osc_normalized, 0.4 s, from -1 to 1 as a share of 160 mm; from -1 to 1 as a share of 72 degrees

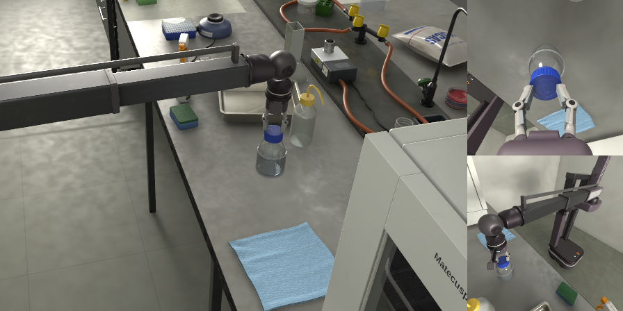R 118 -1081 1051, 0 0 -100, -48 -88 0, 37. Camera -1069 -530 1979, 73 -27 -62, -30 -95 6

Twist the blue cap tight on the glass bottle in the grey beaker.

[0.003, -0.001, 0.001, 0.000, -0.002, -0.004, 0.26]
